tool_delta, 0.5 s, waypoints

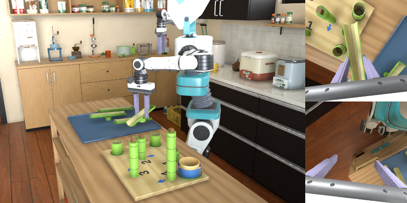R 61 282 2172, 0 100 0, -23 0 -97, 128. L -60 499 1415, 0 100 1, -89 0 45, 43. Base. Camera 656, 0 29 96, 100 1 0

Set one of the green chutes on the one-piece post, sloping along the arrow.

R500500500 L597348478500500434492 B500500500
